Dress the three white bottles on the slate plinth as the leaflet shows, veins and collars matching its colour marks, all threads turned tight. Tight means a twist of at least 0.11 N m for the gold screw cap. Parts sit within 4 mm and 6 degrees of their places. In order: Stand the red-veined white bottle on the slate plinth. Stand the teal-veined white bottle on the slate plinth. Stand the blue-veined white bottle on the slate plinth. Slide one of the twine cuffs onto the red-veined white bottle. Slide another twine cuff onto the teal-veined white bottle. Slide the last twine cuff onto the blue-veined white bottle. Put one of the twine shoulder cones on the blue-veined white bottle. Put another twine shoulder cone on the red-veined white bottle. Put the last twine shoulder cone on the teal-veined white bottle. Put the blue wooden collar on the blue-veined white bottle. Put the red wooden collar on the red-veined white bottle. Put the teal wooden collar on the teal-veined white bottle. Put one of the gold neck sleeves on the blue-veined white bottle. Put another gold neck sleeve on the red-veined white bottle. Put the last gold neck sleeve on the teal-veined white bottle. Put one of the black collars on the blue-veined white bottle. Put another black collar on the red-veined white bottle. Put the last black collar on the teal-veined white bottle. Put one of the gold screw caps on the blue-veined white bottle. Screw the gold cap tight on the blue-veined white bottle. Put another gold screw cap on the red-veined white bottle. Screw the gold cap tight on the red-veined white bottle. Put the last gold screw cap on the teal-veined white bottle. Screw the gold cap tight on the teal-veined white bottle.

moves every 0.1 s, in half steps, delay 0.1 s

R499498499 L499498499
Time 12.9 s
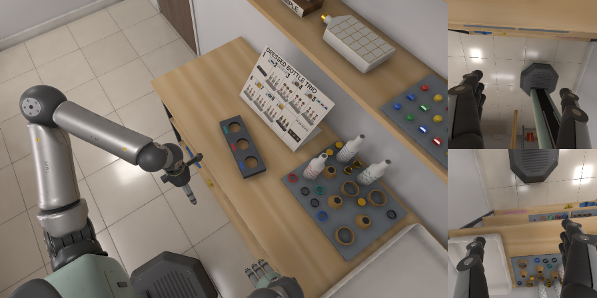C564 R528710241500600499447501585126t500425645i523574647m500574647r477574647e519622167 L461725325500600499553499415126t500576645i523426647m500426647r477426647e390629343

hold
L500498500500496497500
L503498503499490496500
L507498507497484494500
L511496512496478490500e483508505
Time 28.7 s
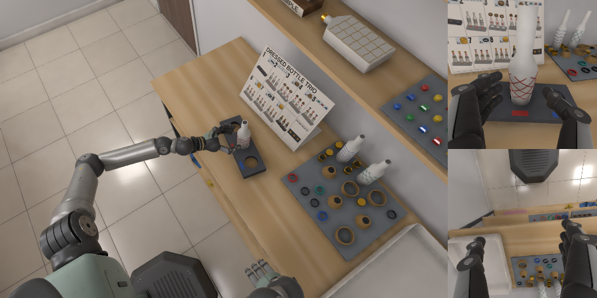C564 R528710241500600499447501585126t500425645i523574647m500574647r477574647e519622167 L504757386587537534536501407068t500543645i523458647m500458647r477459647e370728343

L459484457e455464500
L485484444e478486496
L513488437e505516493
L545494436e536548489
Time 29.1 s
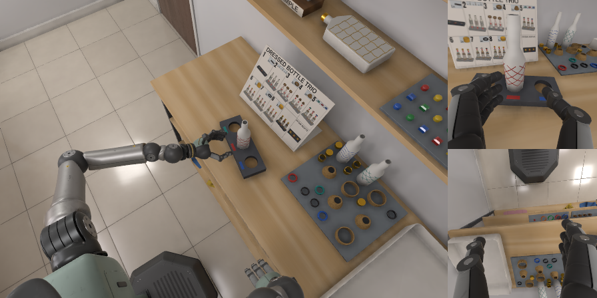C564 R528710241500600499447501585126t500425645i523574647m500574647r477574647e519622167 L497754376587537534536501407068t500543645i523458647m500458647r477459647e358720343

L573498443e567570485
L593504454e592576483
L603508462e603570480
L595506469e597552480
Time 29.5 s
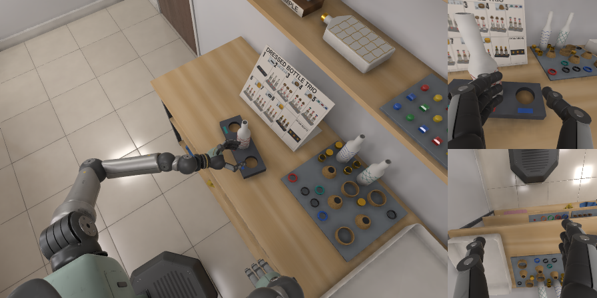C564 R528710242500600499447501585126t500425645i523574647m500574647r477574647e519622167 L514755365587537534536501407068t500543645i523458647m500458647r477459647e371733340

L575504473e579536483
L550500474e556524488
L528498480e532514490
hold
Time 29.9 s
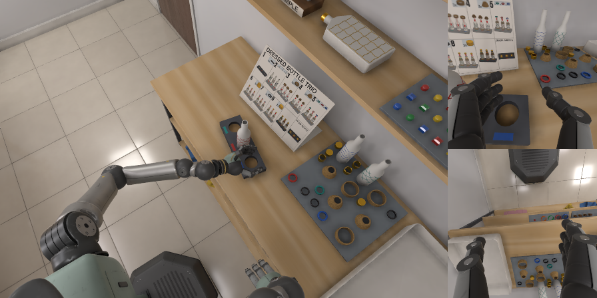C564 R528710241500600499447501585126t500425645i523574647m500574647r477574647e519622167 L529756360587537534536501407068t500543645i523458647m500458647r477459647e388742337

hold
L499500499
hold
R499496499 L499496499
R499484499e501488504 L499484499e503486500
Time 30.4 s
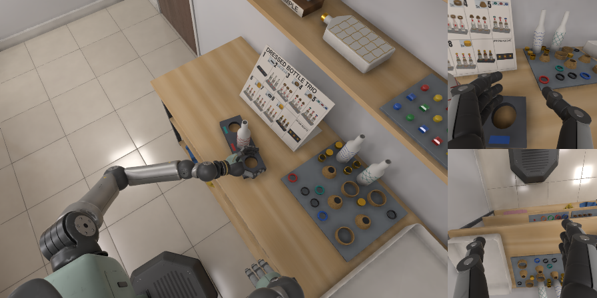C564 R528710241500600499447501585126t500425645i523574647m500574647r477574647e519622167 L530756359586537534536501407068t500543645i523458647m500458647r477459647e390743336

R497468497e501470504 L499466499e503468500
R497454497e500458503 L497452497e503458500
R499448496e497456503 L497446497e503456500
R500450497e498458504 L499450499e504458502
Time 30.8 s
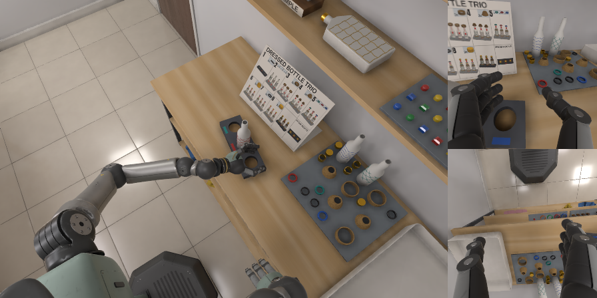C564 R528702241500600499447501585126t500425645i523574647m500574647r477574647e519616167 L530749359587537534536501407068t500543645i523458647m500458647r477459647e390737337

R499458499e501460504 L500454500e503460500
R499462499e503462506 L499462499e501462499
R499466499e504462504 L499464499e501462499
R497482497e507476505 L499480499e502472496
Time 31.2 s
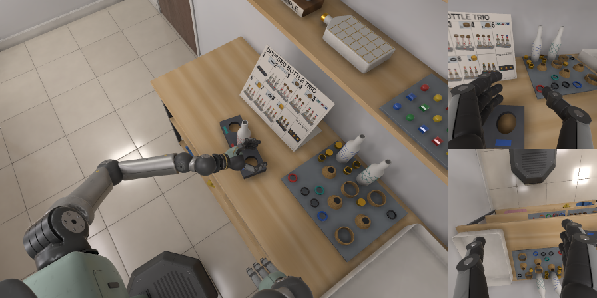C564 R528693241500600499447501585126t500425645i523574647m500574647r477574647e519607167 L530739359587537534536501407068t500543645i523458647m500458647r477459647e390728337

hold
hold
hold
hold
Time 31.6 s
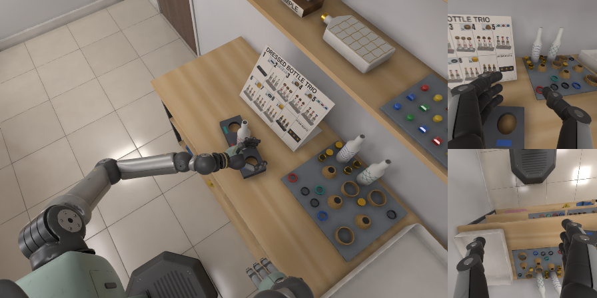C564 R528692241500600499447501585126t500425645i523574647m500574647r477574647e519604167 L530738360586537534536501407068t500543645i523458647m500458647r477459647e390724336

L497496497
B503498502
B511492506
B520486511
B530480516
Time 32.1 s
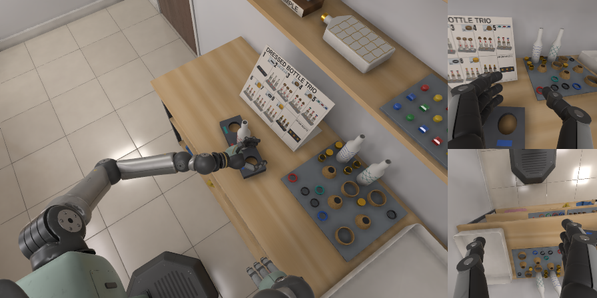C564 R529691242501600499447501584126t500425645i523574647m500574647r477574647e522604168 L530737360586537535537500407068t500543645i523458647m500458647r477459647e392724336

B538474520
R504500499 B545469524
B549467526
L497496497501500499500 B553464528
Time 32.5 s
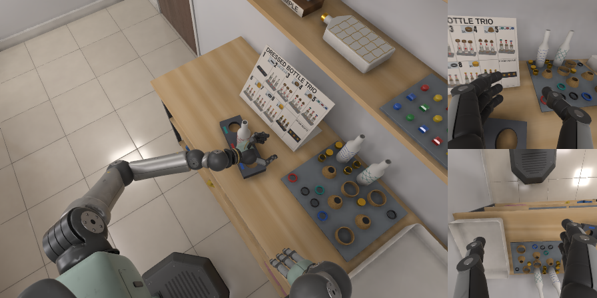C564 R548692249500600499442501581126t500425645i523574647m500574647r477574647e544604174 L542738367584537539542501409068t500543645i523458647m500458647r477459647e404724334

B553464529
B552465528
B550466527
B544470524
